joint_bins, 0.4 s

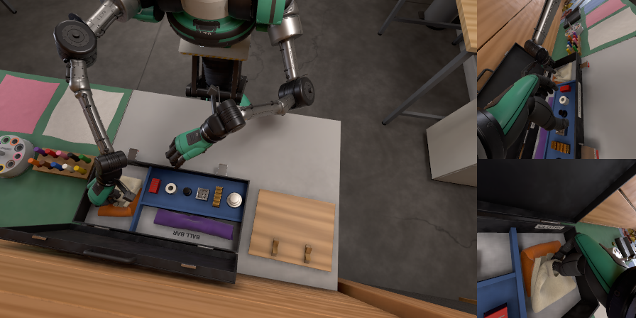R joints 106 22 -123 58 77 -67 86, 680 -239 863, -9 -1 -100, 72 -69 -6, 0, tips 16 41 125, 18 53 126, 6 45 62, -10 43 56, -22 42 51. L joints 62 25 -38 98 70 -80 -17, 533 9 999, 6 -13 -99, -39 91 -15, 69, tips 15 -5 125, 21 -89 126, 4 -89 125, -13 -90 122, -28 -92 108. Torso joints 233. Base. Camera 789 183 1687, -35 -3 -94, -12 99 1

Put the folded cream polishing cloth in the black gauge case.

122 117 129 113 126 106 172 0 128 128 128 128 128 128 128 128 128 128 128 128 128 128 128 128 128 128 128 128 128 128 185 128 128 128 128 128 128 128 128 128 128 128 128 128 128 128 128 128 128 128
